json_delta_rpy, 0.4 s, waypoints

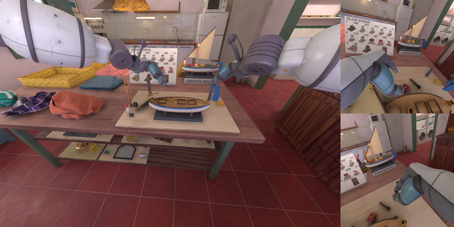R 840 -179 192, 43 52 -74, 76 -65 -1, 0, tips 21 41 153, 25 64 155, 9 56 78. L 863 82 178, 6 -67 -74, -100 -9 0, 31, tips 22 -22 153, 22 -93 154, 8 -54 93. Base. Camera 267 6 411, 79 6 -61, 7 -100 0

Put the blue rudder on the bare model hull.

{"right": {"position": {"x": -29.1, "y": 11.2, "z": -0.4}, "rotation": {"roll": 0.3, "pitch": 0.8, "yaw": 17.9}, "thumb": {"thumb_x": 1.3, "thumb_y": 11.1, "thumb_z": -2.9}, "index": {"index_x": 1.8, "index_y": -10.4, "index_z": -3.7}, "middle": {"middle_x": 0.0, "middle_y": 0.0, "middle_z": -0.1}}, "left": {"position": {"x": 0.2, "y": 0.3, "z": -0.2}, "thumb": {"thumb_x": 0.1, "thumb_y": -0.3, "thumb_z": 0.0}, "index": {"index_x": -0.1, "index_y": -0.2, "index_z": 0.0}, "middle": {"middle_x": -0.1, "middle_y": 0.0, "middle_z": 0.1}}, "base": {"forward": 0.1, "left": 0.1, "turn_left": 0.0}}
